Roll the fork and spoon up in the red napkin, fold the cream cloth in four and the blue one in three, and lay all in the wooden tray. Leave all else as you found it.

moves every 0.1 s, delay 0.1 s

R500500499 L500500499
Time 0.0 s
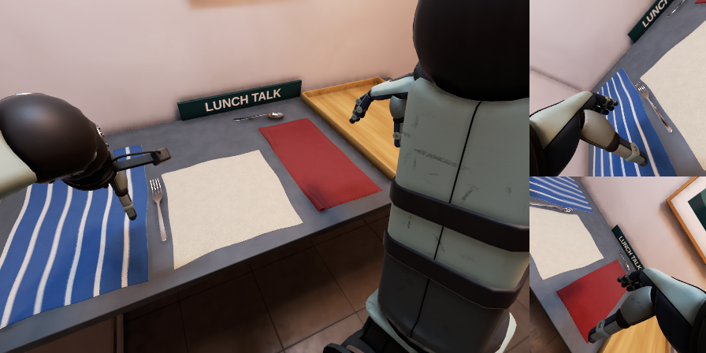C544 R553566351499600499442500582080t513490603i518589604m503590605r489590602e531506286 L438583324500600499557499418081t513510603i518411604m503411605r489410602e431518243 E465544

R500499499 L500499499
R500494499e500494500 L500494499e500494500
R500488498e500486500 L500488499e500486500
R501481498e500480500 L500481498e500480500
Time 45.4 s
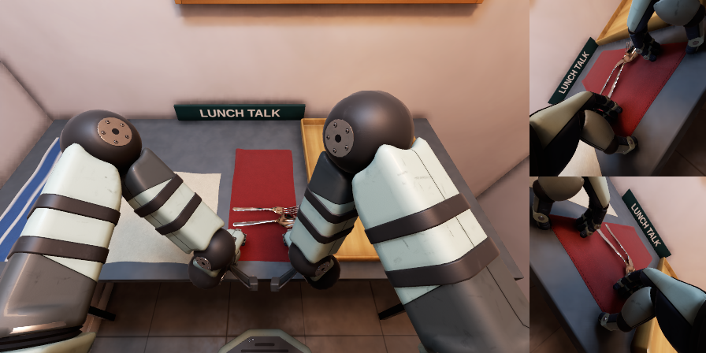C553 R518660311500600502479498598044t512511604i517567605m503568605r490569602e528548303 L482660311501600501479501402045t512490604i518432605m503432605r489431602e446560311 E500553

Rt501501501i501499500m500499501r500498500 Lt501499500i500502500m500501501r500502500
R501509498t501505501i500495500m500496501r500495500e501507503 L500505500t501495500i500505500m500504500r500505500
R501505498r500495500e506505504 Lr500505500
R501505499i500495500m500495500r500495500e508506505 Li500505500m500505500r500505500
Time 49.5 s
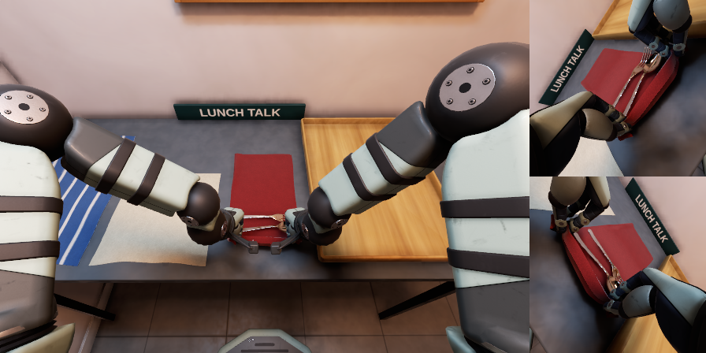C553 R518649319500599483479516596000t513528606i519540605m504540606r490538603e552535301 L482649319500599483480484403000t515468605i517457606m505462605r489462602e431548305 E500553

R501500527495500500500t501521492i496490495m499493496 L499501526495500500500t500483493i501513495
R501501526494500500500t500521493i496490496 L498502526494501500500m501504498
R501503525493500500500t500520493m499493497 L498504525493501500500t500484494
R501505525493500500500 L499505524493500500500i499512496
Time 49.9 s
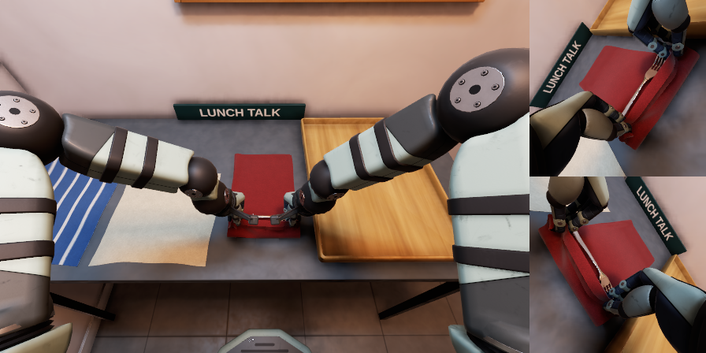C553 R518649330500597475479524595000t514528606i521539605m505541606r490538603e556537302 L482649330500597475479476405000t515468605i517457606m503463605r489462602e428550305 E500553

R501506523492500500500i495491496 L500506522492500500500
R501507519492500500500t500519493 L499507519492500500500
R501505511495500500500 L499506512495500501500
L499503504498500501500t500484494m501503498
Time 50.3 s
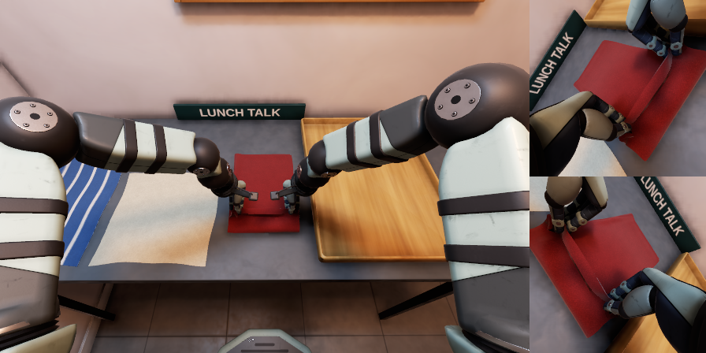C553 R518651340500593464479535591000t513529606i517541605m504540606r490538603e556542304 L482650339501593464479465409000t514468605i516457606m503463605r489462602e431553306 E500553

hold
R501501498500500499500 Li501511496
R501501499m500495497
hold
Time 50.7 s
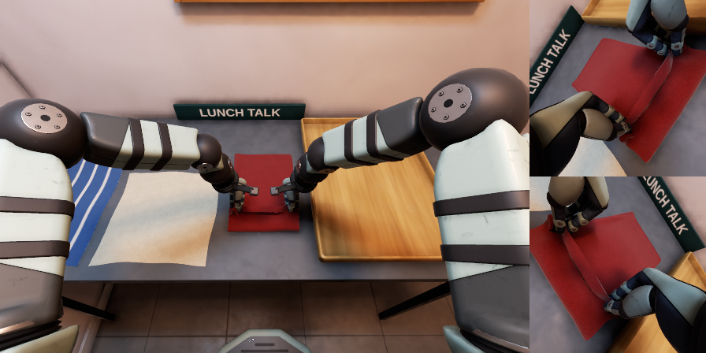C553 R518651341500593463479536591000t513529606i516541605m504540606r490538603e555543305 L482651340500593463479464409000t515468605i516457606m504462605r489462602e432554307 E500553

hold
hold
Rt501518494 Lt499485494m500503498r500499500
R501500499t501512496i501496498m499500498r499505500 L498501499t499491496i500505498m499497499r499494500
Rt500500498i502508501m499511499r499512501 L498500500t498503499i501493500m499487501r499488501
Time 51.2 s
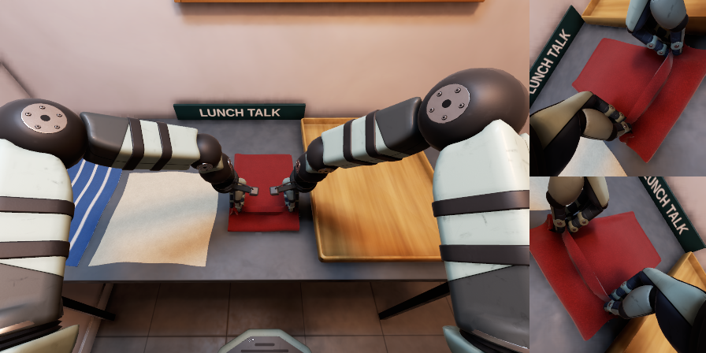C553 R518651341500593463479537591000t513529606i516541605m504540606r490538603e555543305 L482651340500593463479464409000t515468605i517457606m504462605r489462602e432554307 E500553

R501499500t500491499i501516501m499516500r499518500 Lt498511500i501487501m499484501r500482500
R501499501t500488499i500517499m500514499r500513500 L500499501t498513500i500486499m500483500r500487500
R500498504501500500500t500490500i500512499m500510500r501508499 L501499503501500500500i500488499r501492499
R500498508503500500500t500496500i500505499r501505499 L501498507503500500500t500504500i500494499r501494500
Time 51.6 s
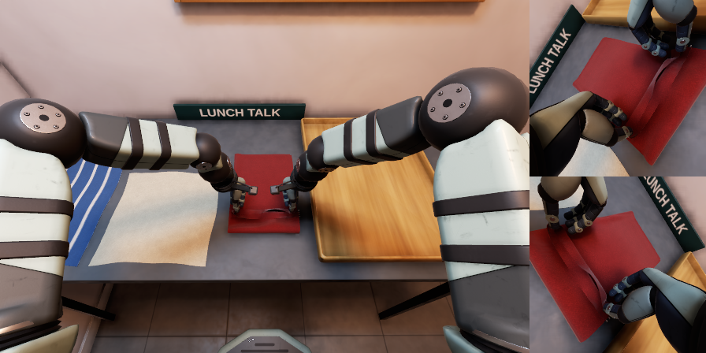C553 R518651341500593463479537591018t513523604i517555606m503554605r489554603e555543305 L482650341500593463479463409017t513476605i518447606m503447605r489446603e432553307 E500553

R500498512504500500500i500501500 L500498512504500500500t500501500
R499497516505500500500 L500496516505500500500
R499494519506500500500r500501500 L500494520506500500500
R500489526509500500500 L500489526509500500500
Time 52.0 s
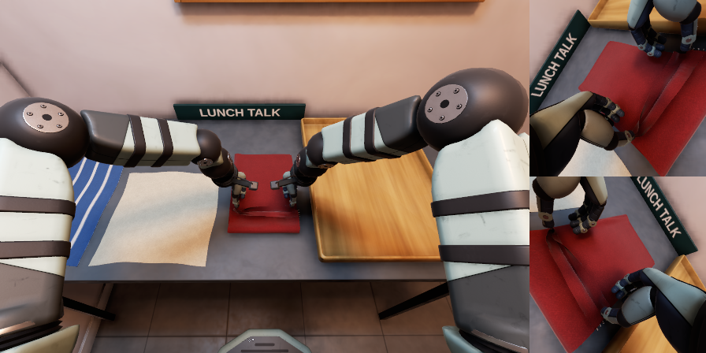C553 R518650347500594467479532592027t513519604i517560605m503559605r489559602e554543305 L482649346500594467479468408027t513480604i518441605m503441605r490440603e433553307 E500553

R500486532510500500500 L500487532510500500500e503501501
R499490540511500501500 L500490540511500500500
R499498547511500501500 L500498547511500500500
R500504551511500500500 L500504551512500500500
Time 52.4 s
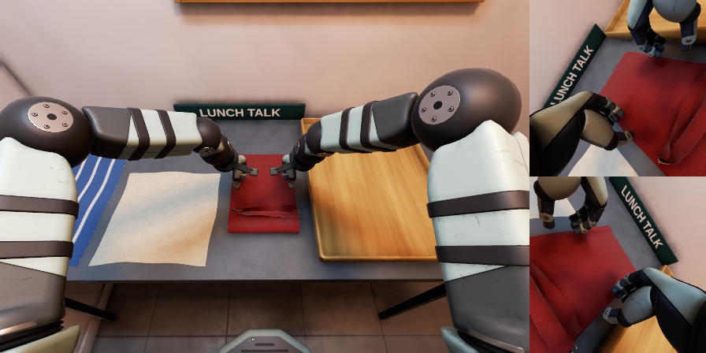C553 R518645361500598480479520596027t513519604i517560605m503559605r489559602e553544305 L482645360500598480479480404027t513480604i518441605m503441605r490440603e435554307 E500553

R500507551511500500500 L500507552511500500500
R500507548511500500500 L500507548510500500500
R499506541510500500500 L500506541509500500500
R499503525 L500503525507500500500
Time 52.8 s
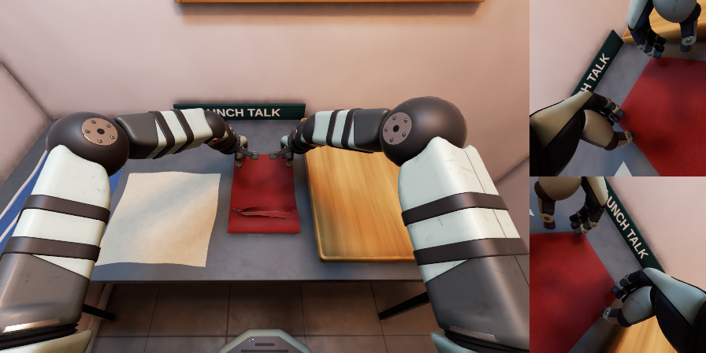C553 R518647382500600495479505598027t513519604i517560605m503559605r489559602e549556309 L482647382500600494479495402027t513480604i518441605m503441605r490440603e443562310 E500553

R500501508
R500500499501500500500
R500500498
hold
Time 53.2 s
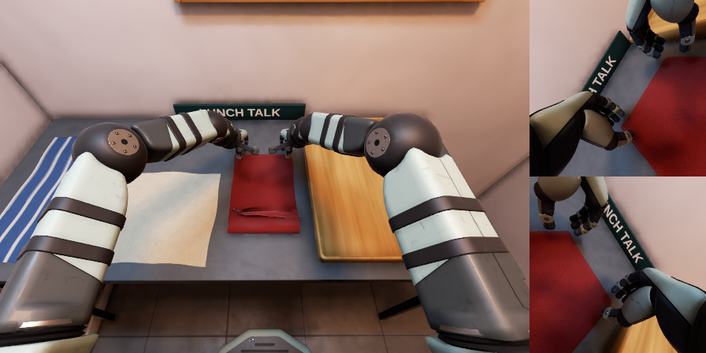C553 R518648389500600500479500598027t513519604i517560605m503559605r489559602e547561310 L482648388500600500479500402027t513480604i518441605m503441605r490440603e446566311 E500553

hold
L501501500
hold
hold
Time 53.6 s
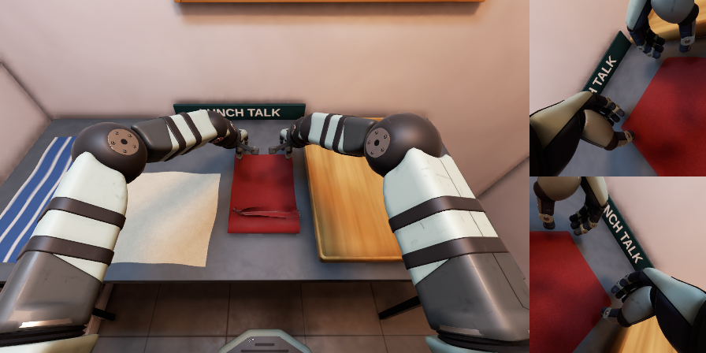C553 R518648389500600500479500598027t513519604i517560605m503559605r489559602e547561310 L482648389500600500479500402027t513480604i518441605m503441605r490440603e446566310 E500553

hold
R499509508t500496500i500504500m500504500r500505500 L502508508t500503500i500497500m500496500r500497500
R497517516t500493500i500507500m500508500r500508500 L504517515t500507500i500493500m500493500r500493500
R497523514t500491500i500508500m500509500r500509500 L505523513500500500500t500509500i500491500m500491500r500491500
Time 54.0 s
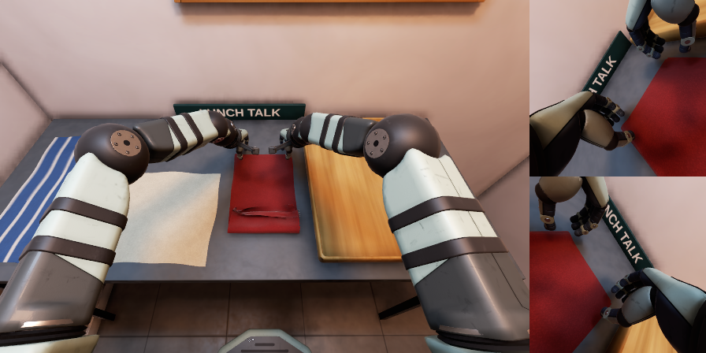C553 R518649391500600500479500598029t513519604i517560605m503560605r489560602e546563310 L482648390500600501479501402028t513481604i518440605m503440605r490440603e448568311 E500553

R499521507501500500500 L502522506i500494500
R500519500 L500519500
R500516498 L500516498
R500511498 L500511499
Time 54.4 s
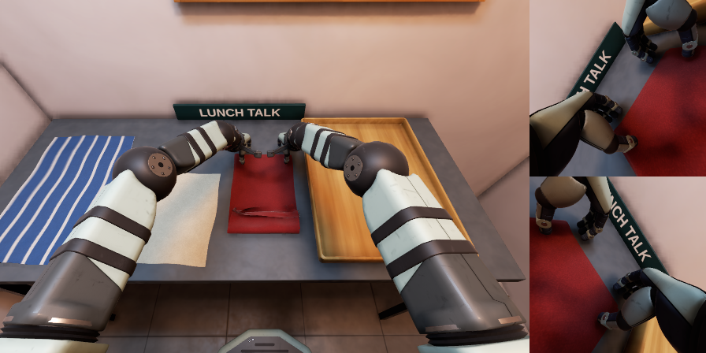C553 R517658394500600500479500598045t513510604i517568605m503569605r489569602e543576310 L483657394500600500479500402045t512489605i518432605m503432605r490431603e454579310 E500553

R500505499
hold
hold
Rt500505500i500496500m500496500r500497500 Lt501495500i500504500m500503500r500504500
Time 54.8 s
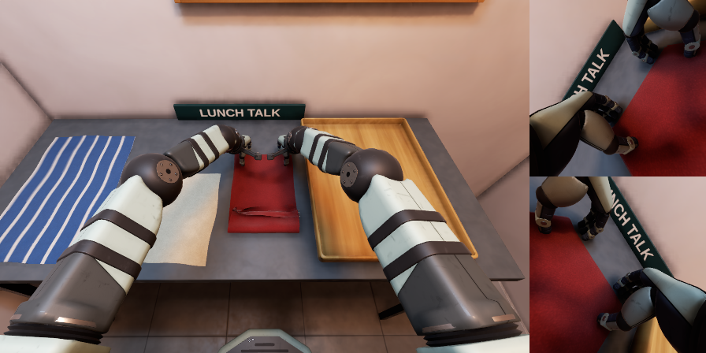C553 R517660395500600501479499598046t513510604i517568605m503569605r489569602e542579311 L483659395500600500479500402046t512491604i518432605m503431605r490431603e455581311 E500553

Rt500506500i500495500m500495500r500495500 L500504498t500494500i500505500m500505500r500505500
Ri500495500m500495500r500495500 Li500505500r500505500
Ri500495500m500495500r500495500 Lt501495500i500505500m500505500r500506500
R500504499t500505500i500496500m500495500r500495500 Lt501495500i500505500m500504500r500506500
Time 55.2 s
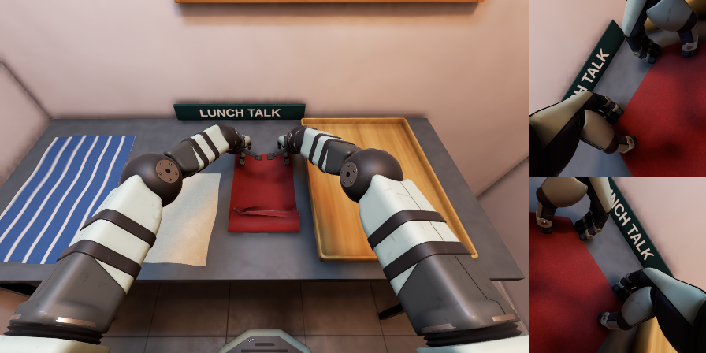C553 R517660395500600500479500598039t512512604i517563605m503564605r489564602e542579311 L483659394500600500479500402039t512488604i518437605m503436605r490436603e455581311 E500553

Ri500496500m500495500r500495500 L499504498i500505500m500504500r500506500
R500504498t500505500i500496500m500495500r500495500 Lt501495500i500505500m500504500r500506500
Ri500496500m500495500r500495500 Lt501495500i500505500m500504500r500506500
Rt501505500i500496500m500495500r500496500 L500504499t500495500i500505500m500504500r500506499
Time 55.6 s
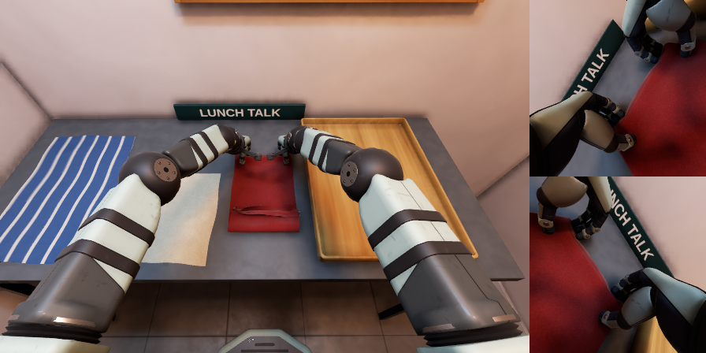C553 R517659395500600500479500598031t512514604i517558605m503558605r489558602e542578311 L483659394500600500479500402031t512486604i518443605m503441605r490443603e455581311 E500553

Rt501505500i500496500m500495500r500496500 Lt500495500i500505500m500504500r500506499
R500504498t501505500i500496500m500495500r500496500 Lt500495500i500505500m500504500r500506500
Rt500506500i500496500m500495500r500496500 L500504498t501494500i500505500m500504500
Rt500506500i500495500m500494500r500495500 Lt501494500i500505500m500504500r500505500
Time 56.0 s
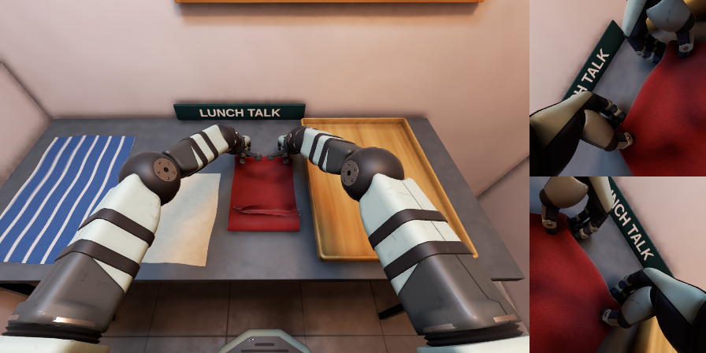C553 R517659394500600501479500598023t512517604i517553605m503552606r489553602e542578311 L483659394500600500479500402022t512482605i518449605m503446605r490451602e455581311 E500553

Rt501506500i500495500m500494500r500495500 Lt501494500i500505500m500504500r500505500
R501504498t501506500i500495500m500494500r500495500 Lt501493500i500506500m500504500r500505500
Rt501507500i500495500m500494500r500495500 Lt501493500i500506500m500504500r500505500
Rt500506500i500495500m500494500r500495500 L499504498t501493500i500506499m500505500r500506500
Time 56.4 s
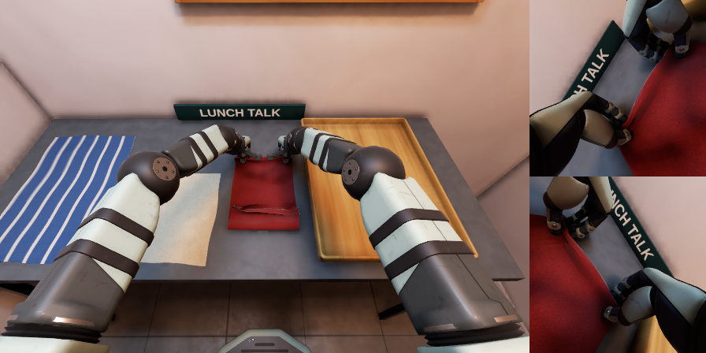C553 R517659394500600501479499598011t512522605i517548605m503545606r489547602e542577311 L483659394500600500479500402011t512477605i518455606m503451605r490456602e454580311 E500553

Rt500506500i500495500m500494500r500495500 Lt500493500i500506498m500505500
R500504498t500506500i500494499m500496499r500495500 Lt500493499m500505500
Rt500507499i500494498r500495500 Lt500493499m500505500
Rt500508499 L500505498t500498499m500505500
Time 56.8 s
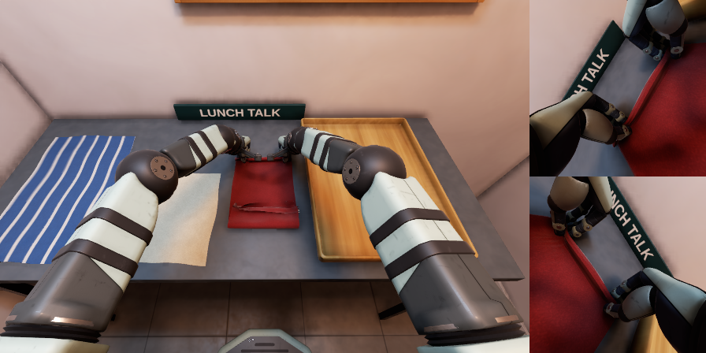C553 R517659394500600501479499598001t512527605i518542605m503539606r489541602e543577311 L483659394500600500479501402001t512472605i518459605m503457605r490461603e454580311 E500553

Rt501507498i500498499m500497498 Lt500497500i499502500
Rt502515495i499494498m501494497 Lt501488496i499504498m500502498
R500503498t503523491i499489495m501492496 L500503498t502479493i498509496m501504497
R501495494t503525489i498487494m501491495 L500495494t503473489i498513494m501507496
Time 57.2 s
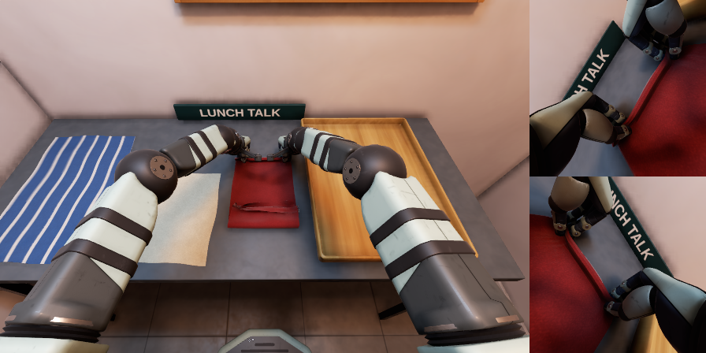C553 R517659394500600501479499598000t513529605i517541605m503540606r489538602e543577311 L483659393500600501479501402000t512471605i518460605m503458606r490462602e454580311 E500553

R501485490i499487494 L499486490
R501477487 L499477486
R500474482500500500500t502523490 L499474482t503474489m500508496
R501477474 L499476475e478471498
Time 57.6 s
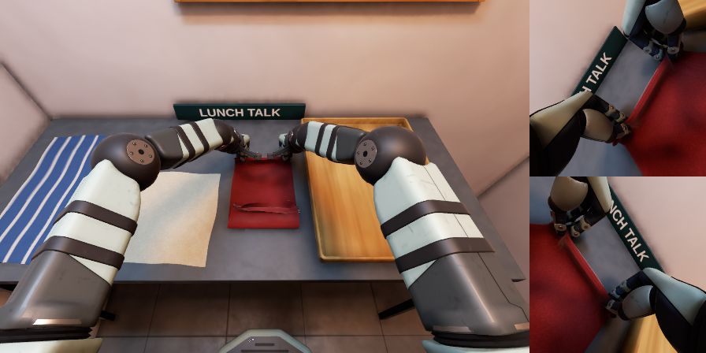C553 R517653389500600501479499598000t514530604i518541605m505539606r489538602e545567310 L483652389500600501479501402000t513470605i519459605m504458606r490462602e449571311 E500553

R502481467 L499481468499500500500
R502484462e515464491 L499483462t503473489m501508496
R502485459e514467490 L498485458
R502487457e512469489 L498487456i497514493m501508496
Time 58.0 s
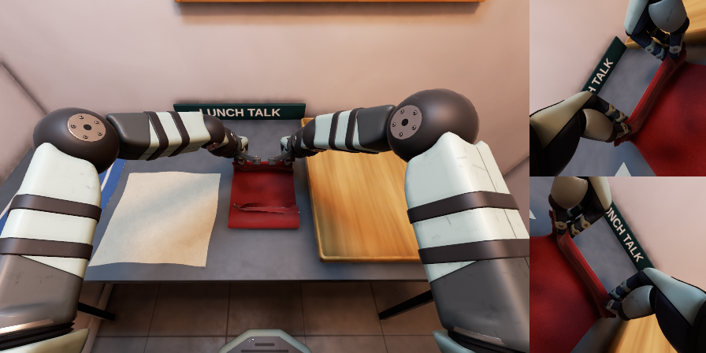C553 R518644376500600501479499598000t514530604i518542605m505539606r489538602e550551307 L483644375500600500479500402000t513469605i519458605m504459606r490462602e439559309 E500553

R502487458 L498487458
R503489460 L498489461i497516493
R503491465 L498490465m499509495
R503495478 L498495478
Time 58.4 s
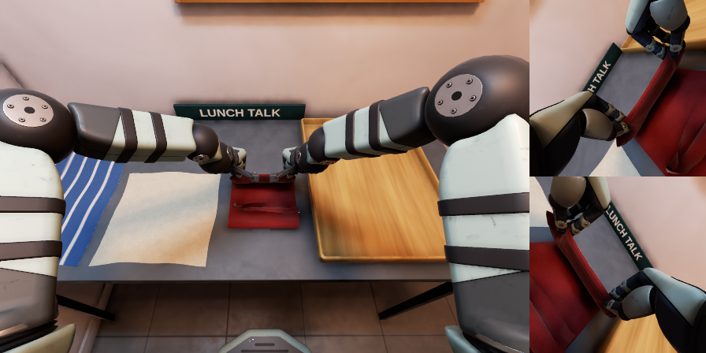C553 R518639359500600501479499598000t514530604i518542605m505539606r489538602e554539303 L483639359500600501479501402000t513468605i518457606m505459606r490462602e432549305 E500553

R502499491 L498499491
Li498517492
hold
hold
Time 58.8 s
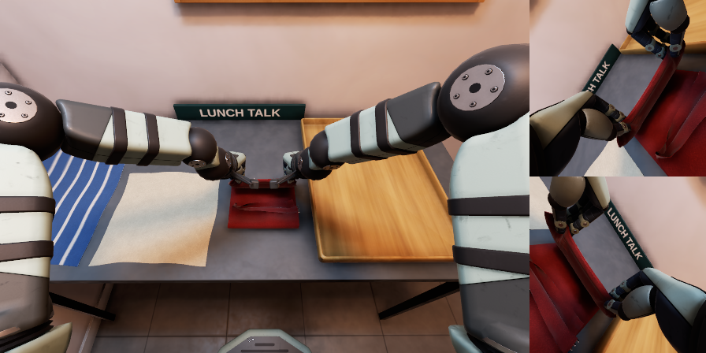C553 R518638355499600501479499598000t514530604i518542605m505539606r489538602e555535301 L483638355500600500479500402000t514468605i518457606m502460605r490462602e430547304 E500553

hold
hold
hold
R502505483t501522491i498487494m499493496 L498505483t502476490i498517493m502507497
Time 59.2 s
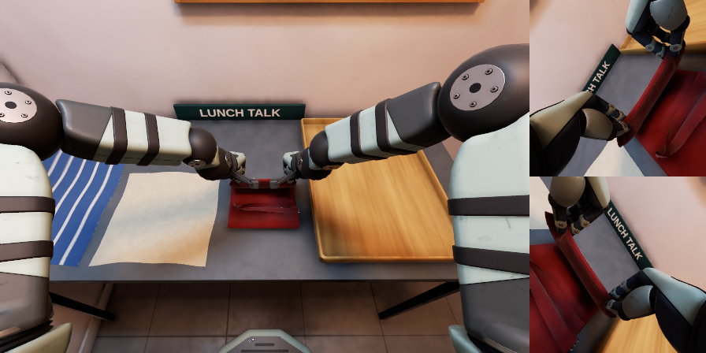C553 R518638355500600501479499598000t514530604i518542605m505539606r489538602e555535301 L483637355500600500479500402000t514468605i518456606m502460605r490462602e430547304 E500553

R503508465t501519492i498488495 L498508465t501479491i498515493m502506497e494499498
R503509453t501518493i498489495m498494496 L499509453t501480492i498515494e495499498
R502509450t500517494i499489496m498494497 L499509450t501480492i499514494m502505497
R502511451t500516494m499495497 L499510450499499500500t501481493i499513495
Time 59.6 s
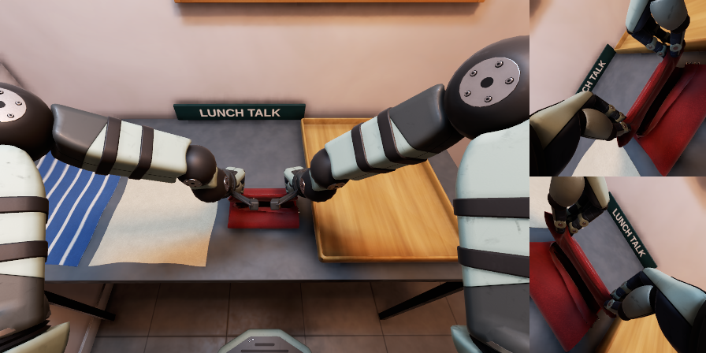C553 R518640341499600501479499598000t514530604i515542605m504538605r489538602e555533299 L483640341500600501479501402000t514468605i519457606m503461606r490462602e429546303 E500553

R502512453i502490496m500496498 L499511452
R501513456499500500500i501490496 L499513456t500482493i495511495
R501514459t499515495 L499515460
R500516465t499515495 L500516464i494510496
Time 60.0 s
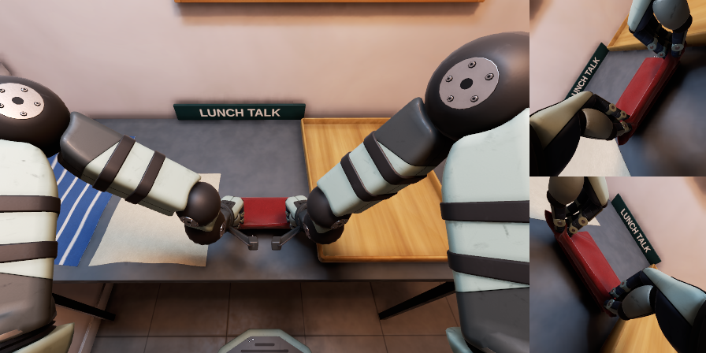C553 R518644323500600501479499598000t515531604i519542606m503537605r489538602e549532299 L482644322500600500480500402000t515468605i522458606m504460606r490462602e434545304 E500553

R500517469 L500516468t499483494m500505498
R501517472 L500517472
R501517473e474522506 L500517473
R501517474e475528506 L500517473t500483494
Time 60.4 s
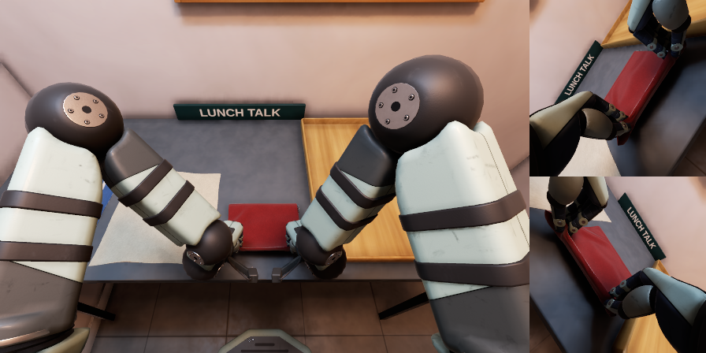C553 R518651310500600500479500598000t515531605i520542606m503537605r489538602e538538300 L482650310500600500480500402000t514468605i520457606m503461606r490462602e446549307 E500553

R500516476e475529505 L500516476500501500500i497512495
R500511484e482520502 L500511484m501505497
Re493508501 Li496512495
L500501498
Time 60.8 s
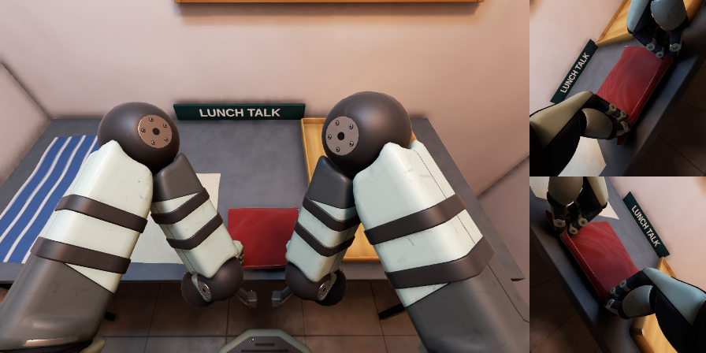C553 R518656303500600500478500598000t515531605i520542606m503537605r489538602e528548302 L482655302500600500479500402000t515468605i522458606m502461606r490462602e462555308 E500553

hold
hold
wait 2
Rt499514495i497491496m501497498 Lt500484494i497512495m501504498
R501500498t498502500i499503501m500509503r498511503e503501501 L500500499t499497499i499500500m500492502r498489503
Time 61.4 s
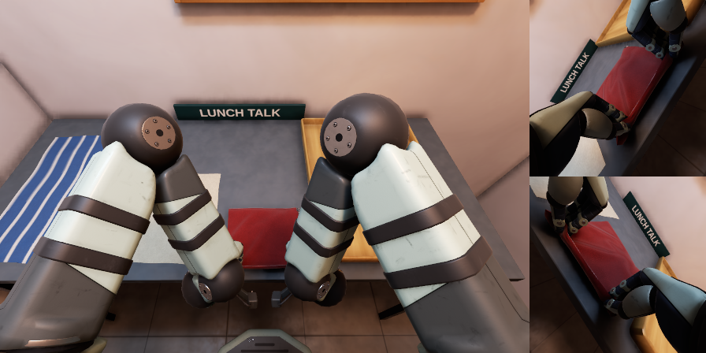C553 R518656303500600500479500598000t515531605i520542606m503537605r489538602e528549302 L482656302500600500479500402000t514468605i519457606m502461606r490462602e463556307 E500553

Rt497479502i500524503m499532504r497528504e506502503 Lt499521502i501475503m498470503r498472504
Rt498462500i501540500m499546500r498541501 Lt499539500i501465501m499459501r499460501
Rt499464499i500533499m500535498r501536497 L500500499t500538498i500463498m501463497r501467498
R499501499t500478497i498523496 Lm503479496r502481497
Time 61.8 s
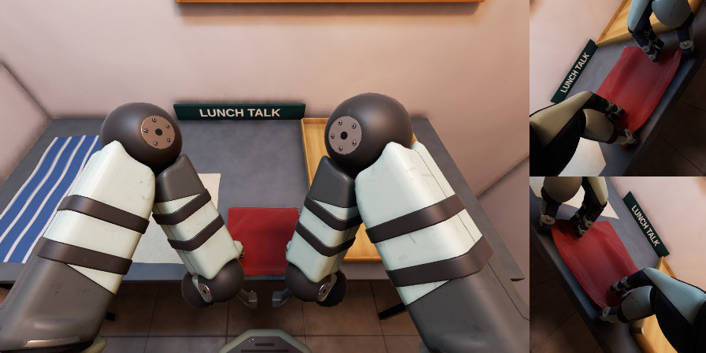C553 R519656303500600500479500598052t513507607i520570609m503573608r486571606e529549303 L482655302500600500479500402051t512493607i518429608m501428609r488429606e462555307 E500553

Ri498511497m501508498r503510497 Lm502491498r501489497
hold
Rm500503499
R500500499r500501500
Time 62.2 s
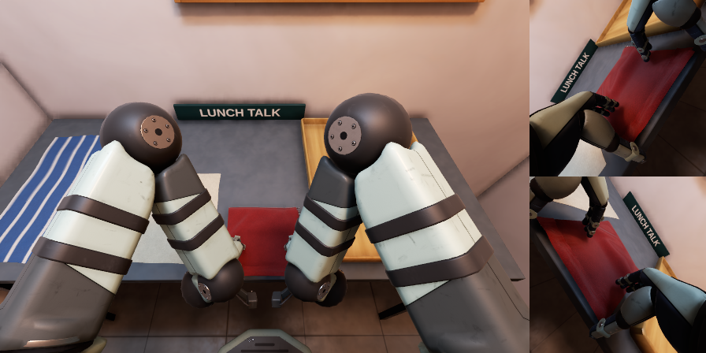C553 R518656303500600500479500598079t513492604i518583606m504586605r490587602e529549303 L482655302500600500479500402081t513508604i518414605m503414606r489414602e462555307 E500553

R500500498 L500500498
R500500498
R500499498499500500500 L500499497499500500500
R501497495497501500500 L500498495497499500500
R501495493495501500500 L500495494494499500500
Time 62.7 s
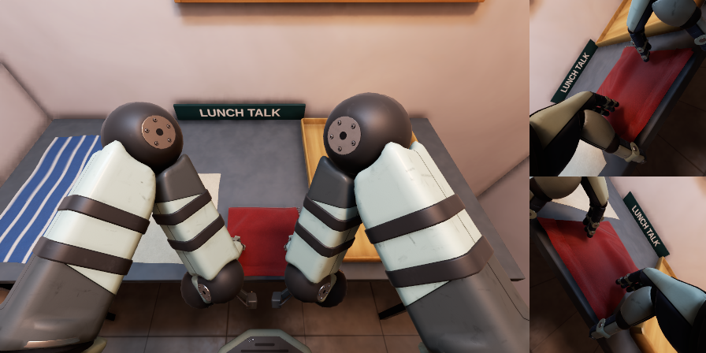C553 R518655302500600500479500598080t513492604i518583606m503587605r489587602e529548303 L482655302500600500479500402081t513508604i518414605m503414606r489413602e462555307 E500553

R500490497492500500500 L500490497492500500500
R499485504490500500500 L500485504491500500500
R499482516492500500500 L500482516492501500500e442483493
R500482526495499500500 L501482527e446488492
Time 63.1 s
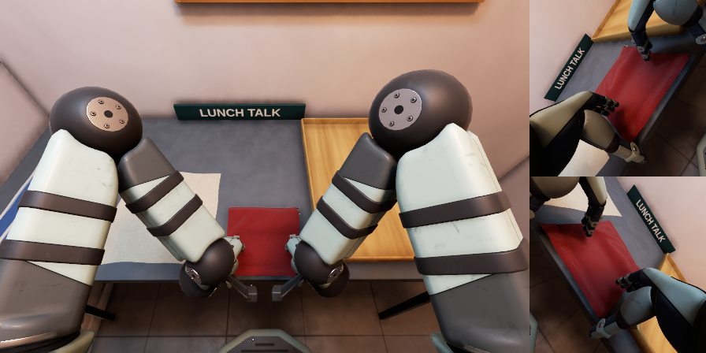C553 R519651301500599489480511597080t513492604i518583606m503587605r489587602e543541303 L482651301500599489480490403081t513508604i518414605m503414606r489413602e449549307 E500553

R500487537500499500500 L500487538500500500500
R500493545505500500500 L499493545504500500500
R501499549507500500500e517508503 L499498549507500500500
R500500550508500500500e513511504 L499500550509500500500
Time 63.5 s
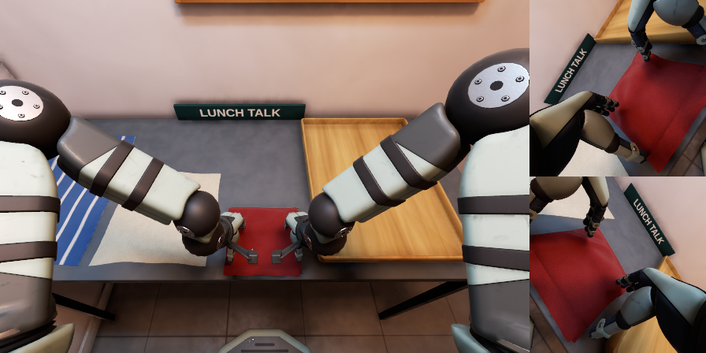C553 R518645316500599488479512597080t513492604i518583606m503587605r489587602e558537302 L482645315500599488479488403081t513508604i518414605m503414606r489413602e432546304 E500553

R501501546508500500500 L499502546509500501500
R501501539507500500500 L499501539507500501500
R500500524505500500500 L500500524504500500500
hold
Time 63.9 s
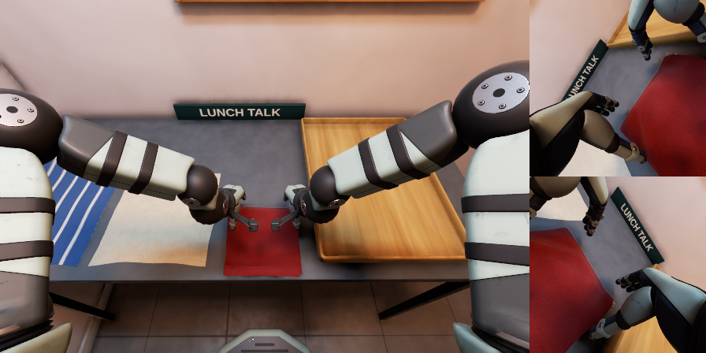C553 R518645335500600498479502598080t513492604i518583606m503587605r489587602e562541303 L482645335500600498479498402081t513508604i518414605m503414606r489413602e429549304 E500553

hold
L500500498501500500500
hold
L500501499
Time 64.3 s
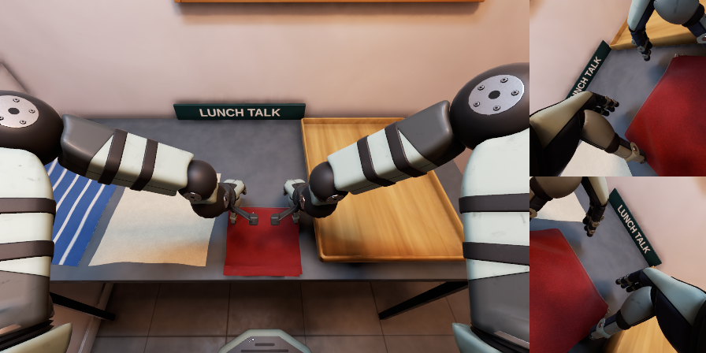C553 R518645338500600500479500598080t513492604i518583606m503587605r489587602e562541303 L482645338500600500479500402081t513508604i518414605m503414606r489413602e429549305 E500553

hold
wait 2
R499501498 L501501498
hold
hold
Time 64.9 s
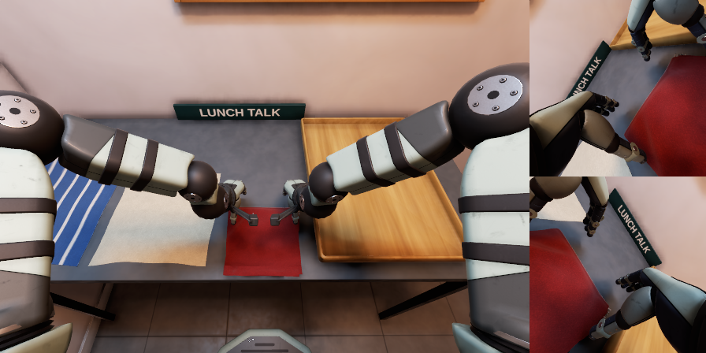C553 R518645338500600500479500598080t513492604i518583606m503587605r489587602e562541303 L482645337500600500479500402081t513508604i518414605m503414606r489413602e429549305 E500553

L500500499
hold
R501506497t500497499i500506498m500503500r500502500 L500506496t500502500i500497499m500497500r500497500
R503518492r500503500 L500518491
R504525490501500500500 L500525490501500500500t500502499
R502524493 L500524494e501520506
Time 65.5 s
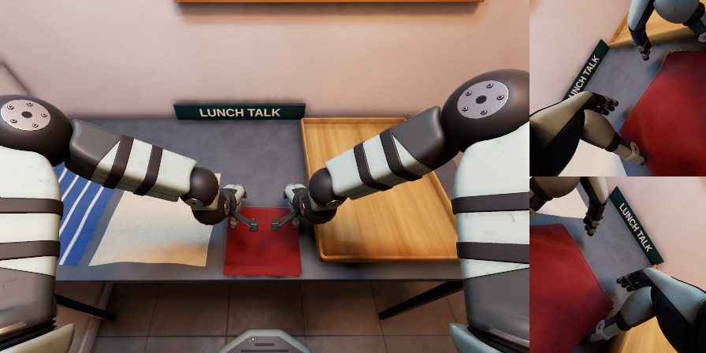C553 R519650336500600500479500598080t513490603i518586605m503589605r489590602e562543305 L482649335500600500479500402081t513510604i518412605m503411606r489411602e430551306 E500553

R500520497 L499520498t500501500
R500518499 L499519499
R500515499 L500515499
hold
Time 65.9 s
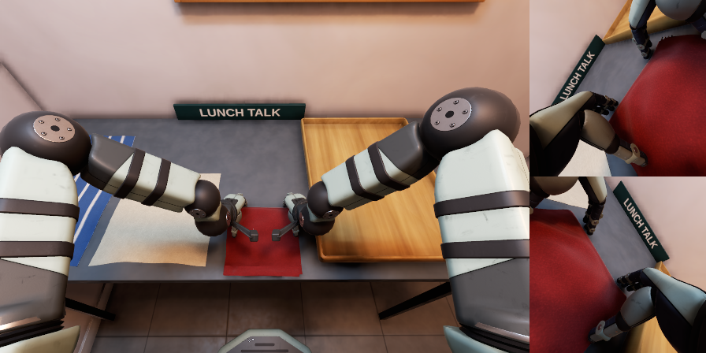C553 R519658335500600501479499598080t513490603i518587605m503589605r489590602e560550307 L482658334500600501479501402081t513511603i518411604m503411606r489410602e430559308 E500553

L500502499
hold
hold
hold
hold
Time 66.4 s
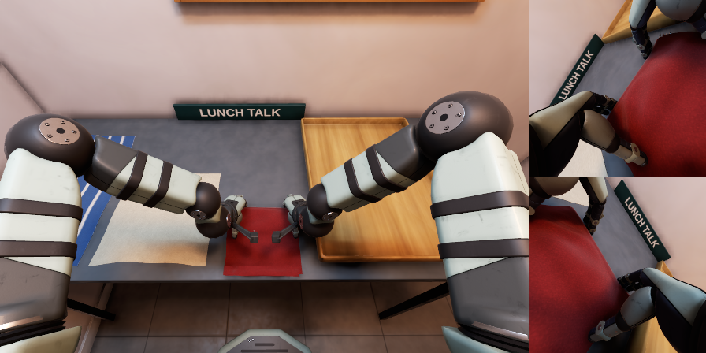C553 R519659335500600501479499598080t513490603i518587605m503589605r489590602e560552308 L482659334500600501479501402081t513511603i518411604m503411606r489410602e431560308 E500553

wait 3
Rt500502501i500499500m500499500 Lt500497501
Rt500509501i500496500m500496500r500496500 Lt500492501i500504501m500503499r501503500
Rt500510501i500496500m500495500r500495500 Lt500496501i500505501m500504500r501505500
Rm500495500r500495500 Lt500496501i500505501m500504500
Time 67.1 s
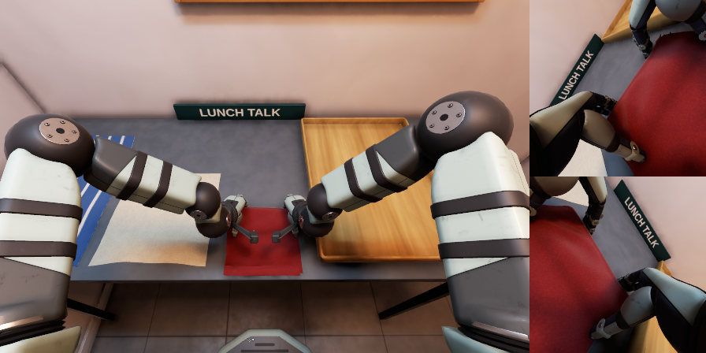C553 R519659335500600501479499598077t513495604i517582606m503587605r489588602e560552308 L482659334500600501479501402080t513506604i518414605m503413605r489412602e431560308 E500553

Rt500505500i500501499m500495500r500495500 Lt500495500i500505500m500505500r500504500
Rt500506500m500495500r500495500 Li500505500r500504500
Rt500507500i500503498m500495500r500495500 Lm500505500r500504500
Rt500507500i500508498m500495500r500495500 Lt500496500i500504500m500505500r500504500
